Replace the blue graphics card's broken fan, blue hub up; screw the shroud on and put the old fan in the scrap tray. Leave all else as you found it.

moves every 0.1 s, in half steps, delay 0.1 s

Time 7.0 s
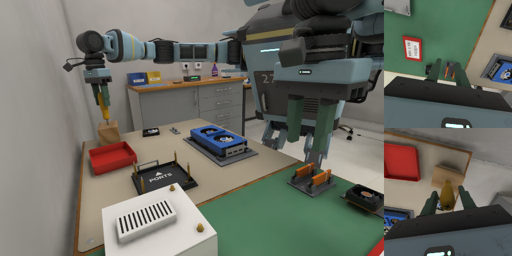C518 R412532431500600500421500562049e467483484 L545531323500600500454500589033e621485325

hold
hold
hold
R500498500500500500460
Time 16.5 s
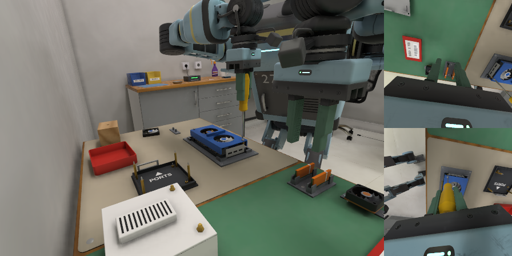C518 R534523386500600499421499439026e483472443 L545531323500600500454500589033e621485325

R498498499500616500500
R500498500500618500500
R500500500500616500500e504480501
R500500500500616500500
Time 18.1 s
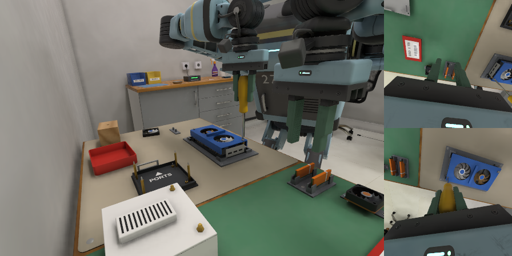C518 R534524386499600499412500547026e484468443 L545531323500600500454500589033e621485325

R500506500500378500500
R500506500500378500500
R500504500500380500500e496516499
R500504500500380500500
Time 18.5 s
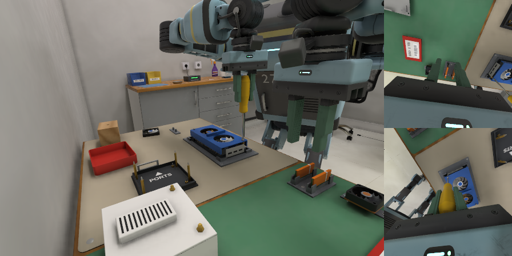C518 R534524386500600499412500453026e483472443 L545531323500600500454500589033e621485325

R500504500500380500500e500514497
R500504500500378500500
R500504500500378500500
R500504500500380500500e497512500
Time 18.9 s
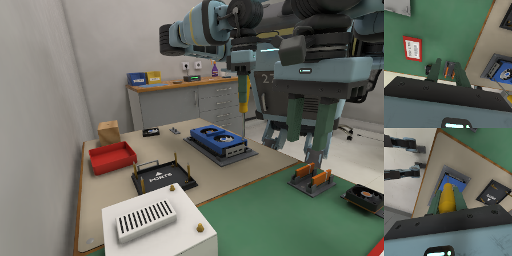C518 R534524386501600500480500402026e483475442 L545531323500600500454500589033e621485325

R500504500500380500500
R499504502500380500500
R499504502500380500500e498514499
R499504502500380500500
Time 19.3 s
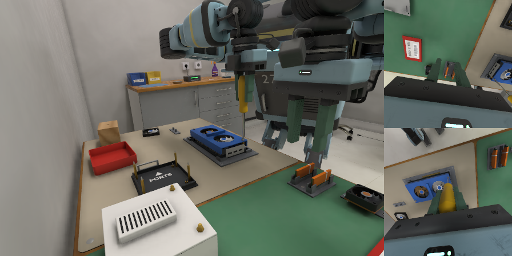C518 R534524386501600501563500422026e483478442 L545531323500600500454500589033e621485325

R500504500500380500500e502508497
R500504500500380500500
R497504500500382500500
R497504500500384500500e498510499
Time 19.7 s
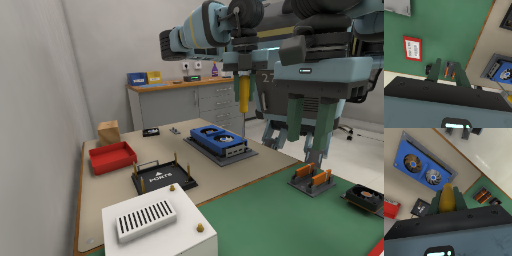C518 R534524386500600501600500498026e483480441 L545531323500600500454500589033e622485325

R497504500500404500500
R500504500500430500500
R500504500500462500500
R500504500500486500500
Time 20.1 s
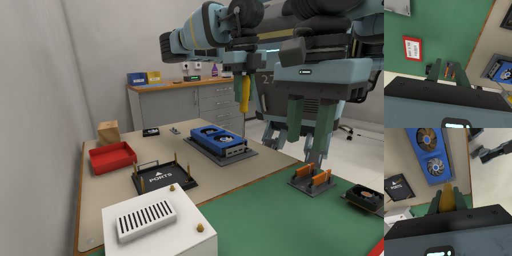C518 R534524386500600501587500550026e483481441 L545530323500600500454500589033e621485325

hold
hold
R500498500500508500500
R500492500500518500500
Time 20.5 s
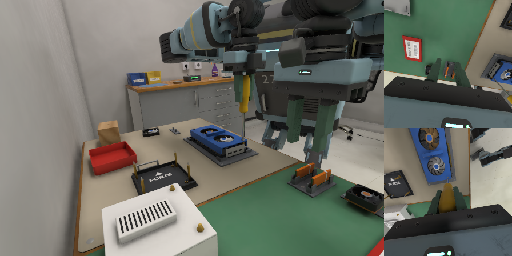C518 R534524386500600501587500549026e483481441 L545531323500600500454500589033e621485325

R500490500500536500500
R500494500500554500500e502484501
R500498500500582500500
R500498500500604500500
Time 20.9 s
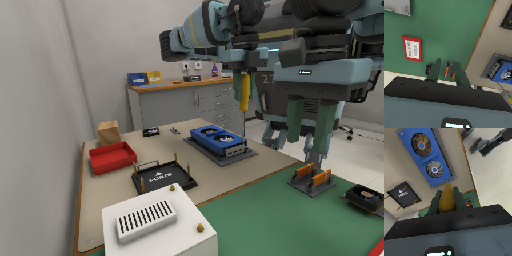C518 R534522386500600501599500512026e483478441 L545530323500600500454500589033e621485325

R500500500500614500500
R500500500502616501500e499486504
R500500500502616501500
R500498500500618500500
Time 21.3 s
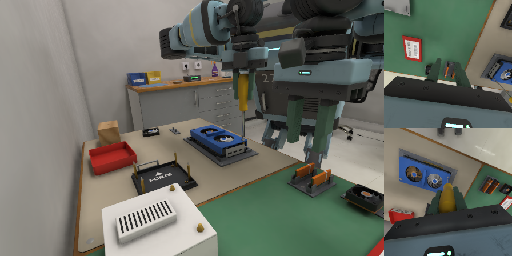C518 R534523386501600501581500442026e483477442 L545530323500600500454500589033e622485325

R500502500500618500500e495492506
R500500500500616500500
R500498500500614500500
R501494498500616500500e503478502
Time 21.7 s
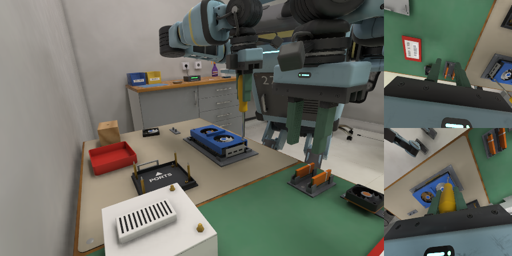C518 R534522386501600499498499400026e482475443 L545530323500600500454500589033e621486325

R500502500500616500500
R500500497500616500500
R500502500501616498500e502488501
R500498500500618500500
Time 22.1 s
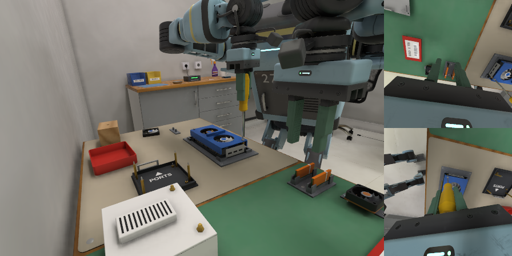C518 R534523386501600499430500428026e483472443 L545531323500600500454500589033e621485325

R500500500500618500500
R500500500500616500500e504482501
R500500500500616500500
R500498500500616500500
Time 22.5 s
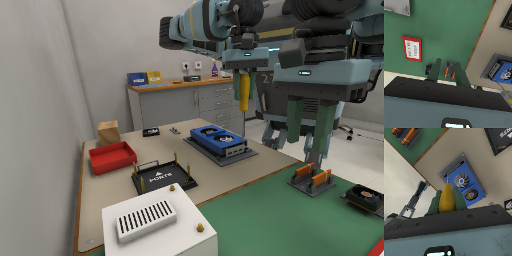C518 R534523386499600498401500517026e483468444 L545531323500600500454500589033e621485325

R499498502500616500500e507476501
R499500502500614500500
R500500500500596500500
R500500500500568500500
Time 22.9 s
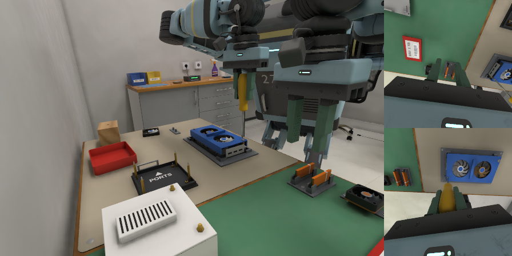C518 R534523386499600499438500578026e484464444 L545531323500600500454500589033e621485325

R500508500500538500500
R500514500500508500500
R500510500500476500500
R498506499500448500500e498508499
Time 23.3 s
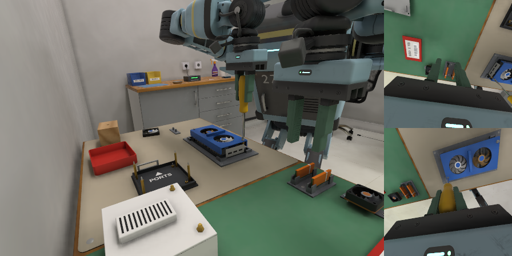C518 R534524386499600500455500589026e485464444 L545531323500600500454500589033e621485325

R498506499500418500500
R498506499500394500500e494516501
R498506499500382500500
R500506500500380500500
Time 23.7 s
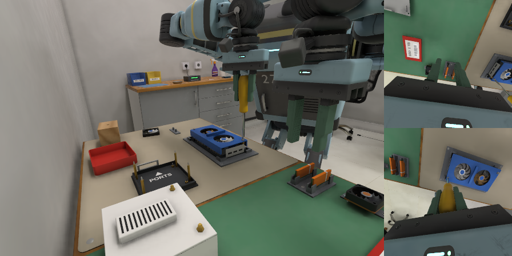C518 R534524386499600499406500535026e484467444 L545531323500600500454500589033e621485325

R500506500500380500500e496520499
R500506500500378500500
R500506500500380500500e496516499
R500506500500380500500
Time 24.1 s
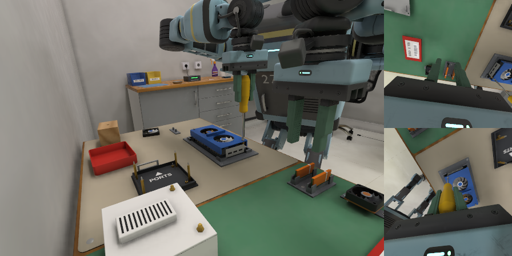C518 R534524386500600499413500451026e483471443 L545531323500600500454500589033e621485325

R500506500500380500500
R500506500500380500500e500514497
R500506500500378500500
R499506502500378500500
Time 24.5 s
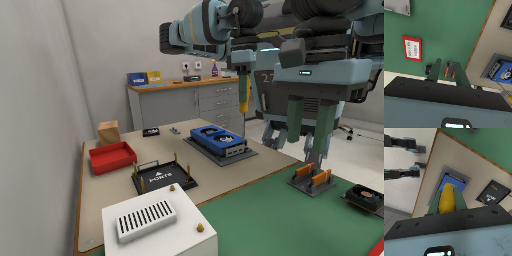C518 R534524386501600499470500405026e483473443 L545530323500600500454500589033e622485325

R497504500500380500500
R497504500501382498500e498510499
R500504500500382500500
R500504500500378500500
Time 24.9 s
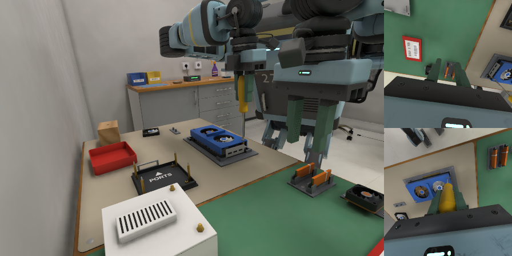C518 R534524386501600501562500422026e483476442 L545531323500600500454500589033e621485325

R500504500500378500500e500514497
R499504502498380499500
R499504502498380499500e501508498
R500504500500384500500
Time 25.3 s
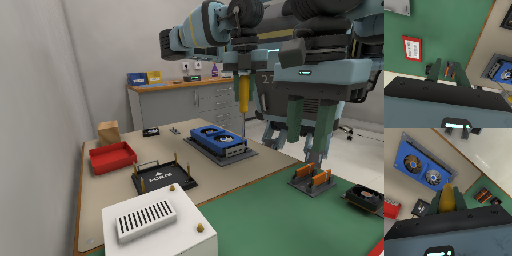C518 R534524386500600501599500487026e483478441 L545531323500600500454500589033e621485325

R498504499500402500500
R498504499500430500500
R497504500500462500500
hold
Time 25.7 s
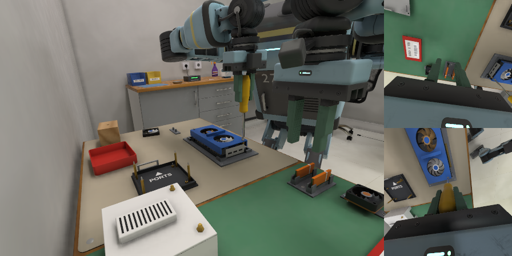C518 R534524386500600501587500549026e483480441 L545531323500600500454500589033e621485325

hold
R500506500500500500500
R500504500
R500498500500506500500
R500490500500516500500
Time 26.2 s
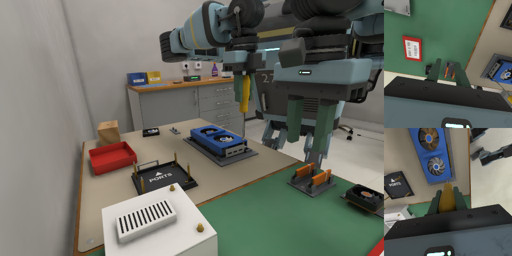C518 R534524386500600501587500549026e483480441 L545531323500600500454500589033e621485325

R500490500500534500500e499486502
R500494500500554500500e499488502
R500498500500582500500
R498496499500606500500
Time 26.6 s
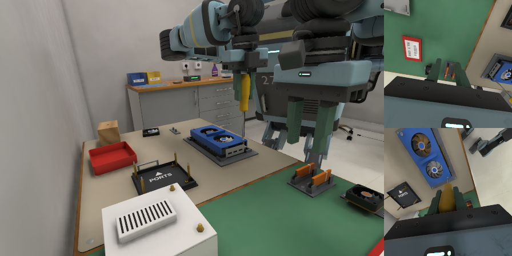C518 R534522386500600501599500511026e483478441 L545530323500600500454500589033e621485325

R500502500502614501500e499486504
R500500500502616501500
R501498498500616500500
R500502500500616500500e499488504
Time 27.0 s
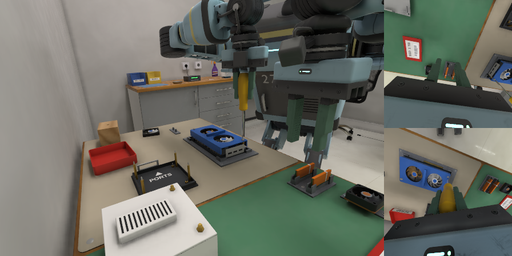C518 R534522386501600501573500432026e483476442 L545531323500600500454500589033e621485325

R500500500500616500500
R500498500500618500500
R500500500500616500500e498486506
R501500498500616500500
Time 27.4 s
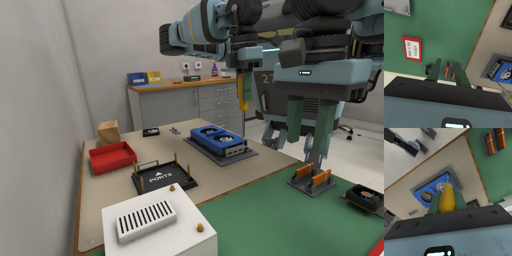C518 R534522386502600500497500400026e483473443 L545531323500600500454500589033e621485325

R500500500500616500500
R500500500500616500500e503480502
R498500499500616500500
R500498500500616500500
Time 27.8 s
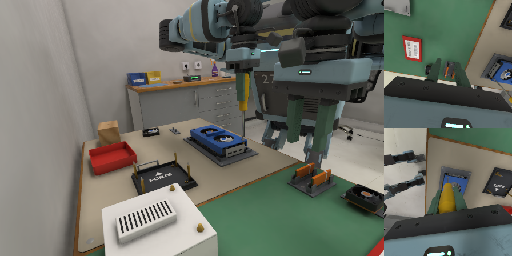C518 R534522386501600498422499437026e483469444 L545530323500600500454500589033e621485325

R500500500501616498500e504482501
R500498500500616500500
R500500500500616500500
R500500500500616500500e507478501
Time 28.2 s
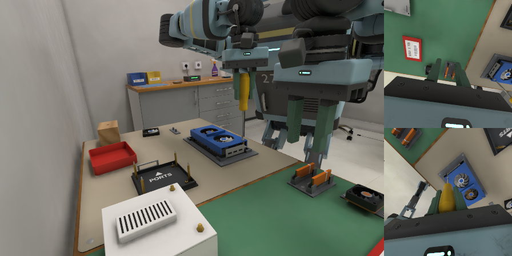C518 R534522386500600498402500518026e484466444 L545531323500600500454500589033e621485325

R498500499500618500500
R500498500500614500500
R500498500500594500500
R499500502500568500500
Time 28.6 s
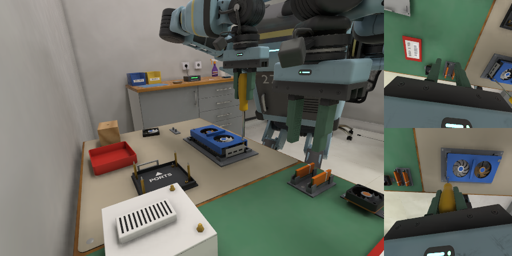C518 R534522386499600499443500583026e485462444 L545530323500600500454500589033e621485325

R499508502500538500500
R500514500500510500500
R500512500500476500500e498506499
R498506499500448500500e496506502
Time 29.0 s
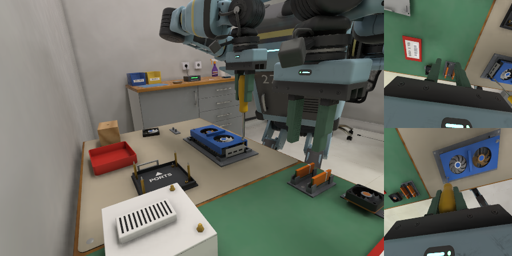C518 R534524386499600500452500588026e485462444 L545531323500600500454500589033e621485325

R498506499500418500500
R498506499500394500500e496516499
R500506500500382500500
R500506500499378502500
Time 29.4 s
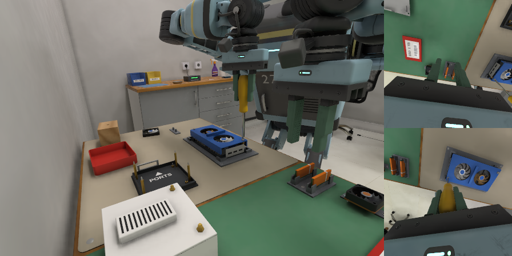C518 R534524386500600499411500546026e484464444 L545531323500600500454500589033e621485325

R500506500500378500500e495524496
R498506499500380500500
R498506499500380500500e496518499
R500506500500380500500
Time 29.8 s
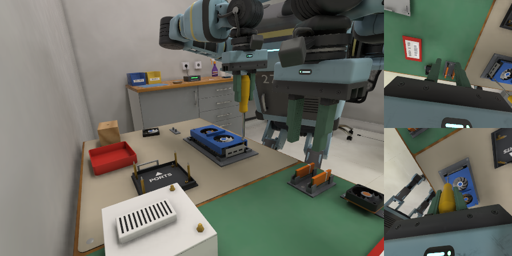C518 R534524386501600499412500452026e483469444 L545531323500600500454500589033e621485325

R500504500500378500500e497516498
R500504500500380500500
R500504500500380500500
R499504502498380499500e497514500
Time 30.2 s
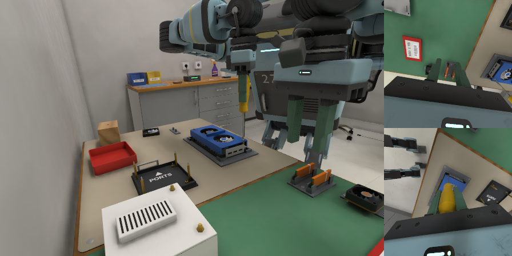C518 R534524386501600500480500402026e483473443 L545531323500600500454500589033e621485325

R499504502498378499500
R500504500500378500500
R500504500499378502500e503512492
R500504500500378500500
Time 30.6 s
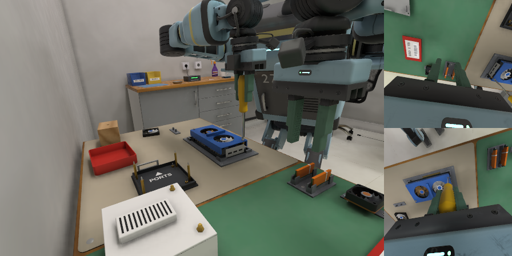C518 R534524386501600501554500416026e483475442 L545531323500600500454500589033e621485325

R499504502498380499500
R497504500498380499500e498514499
R498504499500380500500
R500504500500384500500e504506495
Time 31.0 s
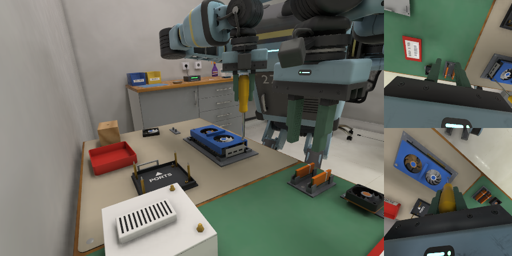C518 R534524386501600502600499498026e483478441 L545531323500600500454500589033e621486325

R500504500500402500500
R497504500498428499500
R497504500500462500500
R500504500500486500500
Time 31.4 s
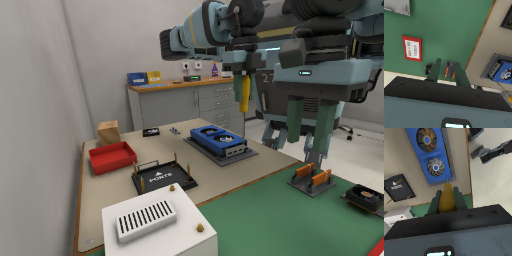C518 R534524386500600501587499549026e483479441 L545531323500600500454500589033e621485325

hold
hold
R500498500500506500500
R500490500500516500500
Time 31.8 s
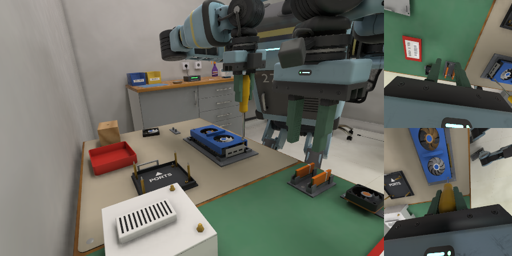C518 R534524386500600502587500549026e483479441 L545531323500600500454500589033e621485325

R500490500500534500500
R500494500500556500500
R500498500500582500500e502484501
R500500500500604500500
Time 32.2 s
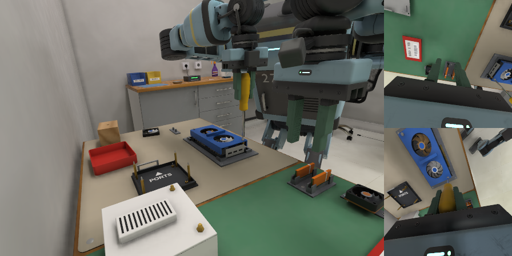C518 R534522386500600502599500511026e483477441 L545531323500600500454500589033e622485325

R500500500500614500500
R500500500502616501500e498492503
R500498500502616501500
R500498500500618500500e498486506
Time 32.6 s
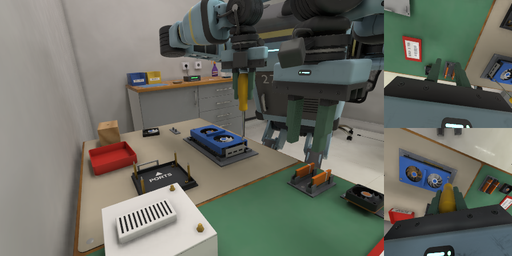C518 R534523386501600502574500433026e483475442 L545531323500600500454500589033e621486325

R501496498499616502500
R500502500500616500500
R501500498500616500500e499484504
R498500499500618500500
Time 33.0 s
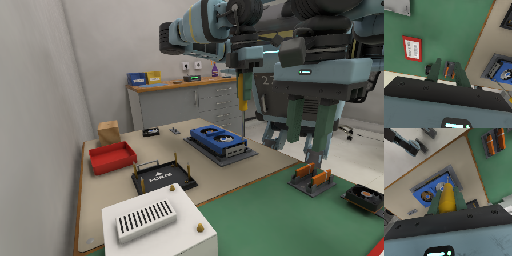C518 R534522386502600500497500400026e483472443 L545531323500600500454500589033e621485325

R500500500500616500500e503482502
R500502500501616498500
R498498499500616500500e502480504
R498498499500618500500
